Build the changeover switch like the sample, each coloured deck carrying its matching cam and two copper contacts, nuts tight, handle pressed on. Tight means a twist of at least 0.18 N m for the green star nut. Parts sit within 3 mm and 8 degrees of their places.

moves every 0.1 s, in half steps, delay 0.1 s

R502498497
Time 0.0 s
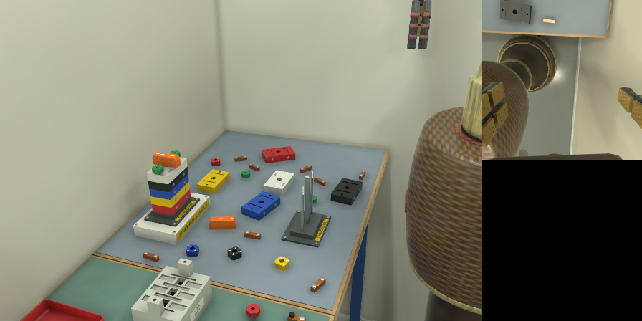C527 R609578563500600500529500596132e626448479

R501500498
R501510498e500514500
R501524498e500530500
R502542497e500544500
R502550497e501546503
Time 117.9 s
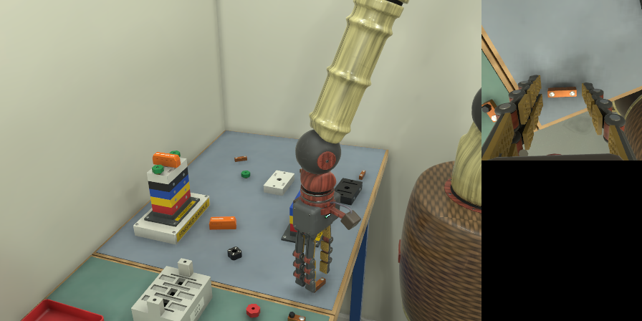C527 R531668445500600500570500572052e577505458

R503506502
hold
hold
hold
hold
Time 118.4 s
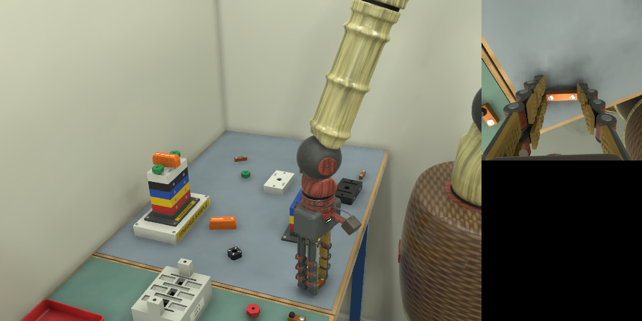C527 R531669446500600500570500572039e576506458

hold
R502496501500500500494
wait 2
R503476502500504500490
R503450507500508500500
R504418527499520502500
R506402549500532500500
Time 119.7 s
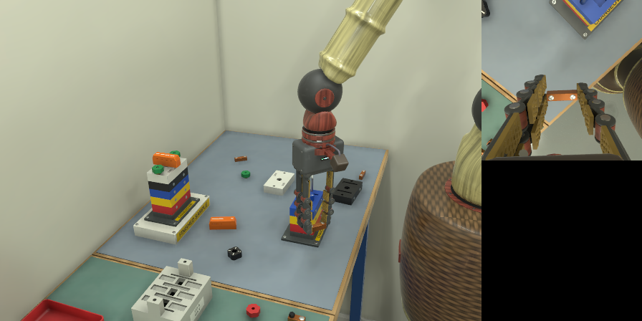C527 R533639466499600499596501528038e603489471

R511430619502574497500
R512444625503566499500
R512458625503558499500
R512486610503544499500
R509514589504530498500
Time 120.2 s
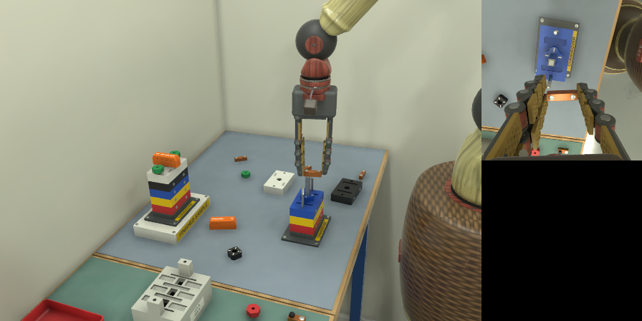C527 R535625495499600498596500472038e611486476

R505550555504516498500
R503572528
R503580509
R503572502
R503554499
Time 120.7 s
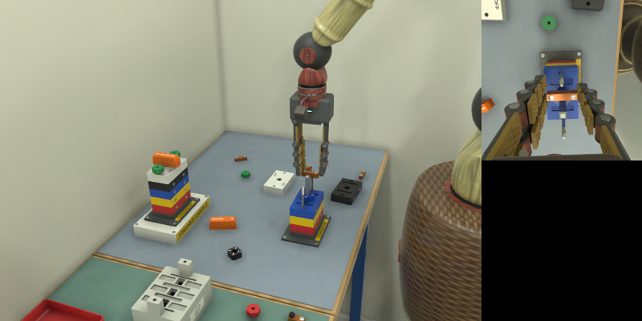C527 R535640505501600500593499463038e598491482

R503536499
R503516499
hold
R502496501
hold
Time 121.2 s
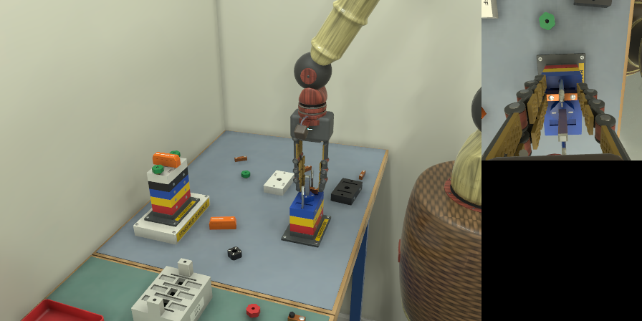C527 R536646505500600500593500463038e595493483

hold
R501500503
R501504503
R502508501
R502510501
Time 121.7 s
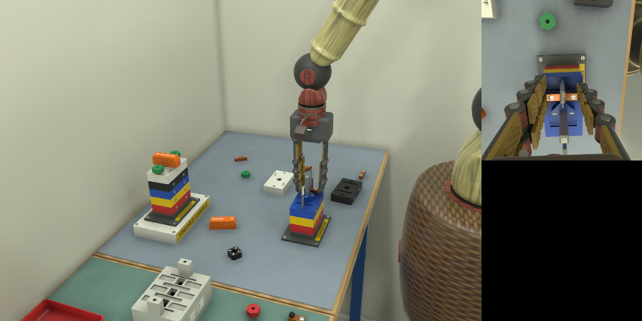C527 R535647505500600500593500463038e594494484

R503508499
hold
hold
R502500501499502502510
hold
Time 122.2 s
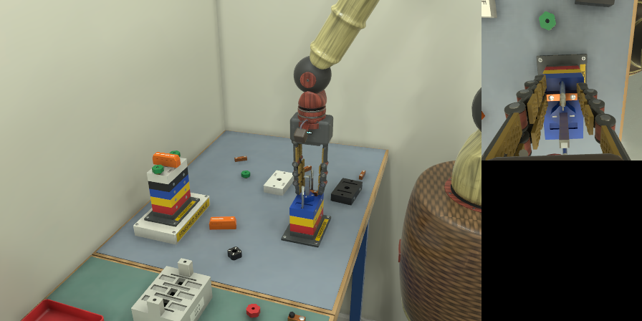C527 R535649505500600500593500463038e593494484

R502500501500500500500
hold
hold
hold
hold
